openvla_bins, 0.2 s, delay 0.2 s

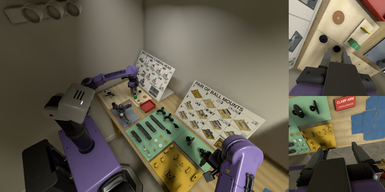R 272 306 514, 2 71 70, 61 55 -57, 94. L -89 -41 1143, 2 71 70, -45 63 -63, 35. Base. Camera 811, -2 -71 -70

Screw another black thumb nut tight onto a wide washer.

128 128 128 128 128 128 255 128 136 135 128 130 128 95 128 128 128
